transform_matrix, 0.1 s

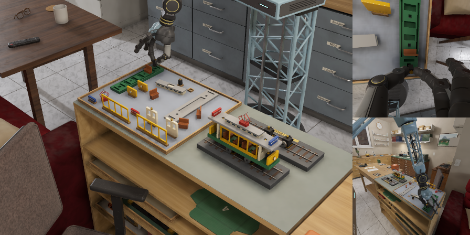R 624 -36 929, 22 -18 -96, 18 -96 22, 7, tips 0 -16 175, 30 95 176, 0 14 178, -30 95 176. Camera 1609 1631 1957, -45 -69 -57, -83 56 -2
matrix: 0.958 0.185 0.219 0.624 0.225 -0.958 -0.177 -0.036 0.177 0.219 -0.960 0.929; gripper: 0.007; thumb: 0.000 -0.016 0.175; index: 0.030 0.095 0.176; middle: 0.000 0.014 0.178; ring: -0.030 0.095 0.176

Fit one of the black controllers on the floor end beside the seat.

matrix: 0.957 0.184 0.223 0.624 0.226 -0.958 -0.179 -0.035 0.180 0.222 -0.958 0.926; gripper: 0.000; thumb: 0.000 -0.003 0.170; middle: 0.000 -0.006 0.168
